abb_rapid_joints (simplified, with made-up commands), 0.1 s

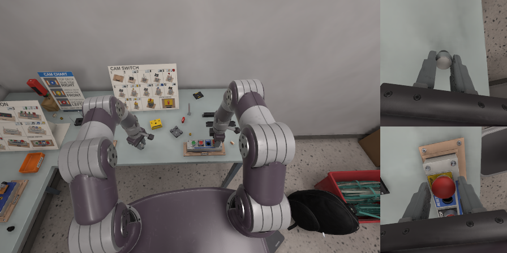R joints 3 41 41 79 0 18 -88, 449 -208 85, 0 0 -100, -100 10 0, 47. L joints 3 53 33 71 -1 23 54, 487 212 60, 0 0 -100, -83 56 0, 27. Torso joints 886. Base. Camera 15 -9 891, 56 -7 -82, -12 -99 0
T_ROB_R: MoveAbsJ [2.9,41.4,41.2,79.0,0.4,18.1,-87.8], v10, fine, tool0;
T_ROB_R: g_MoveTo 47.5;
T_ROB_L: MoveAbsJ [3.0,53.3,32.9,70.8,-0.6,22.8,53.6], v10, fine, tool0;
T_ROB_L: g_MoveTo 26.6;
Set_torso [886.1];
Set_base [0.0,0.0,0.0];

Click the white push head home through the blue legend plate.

T_ROB_R: MoveAbsJ [2.9,41.0,41.1,79.2,0.5,18.3,-88.0], v20, fine, tool0;
T_ROB_L: MoveAbsJ [2.1,52.6,33.1,71.4,-0.6,22.8,54.4], v40, fine, tool0;
T_ROB_L: g_MoveTo 0.0;
Set_base [-0.1,0.0,0.0];
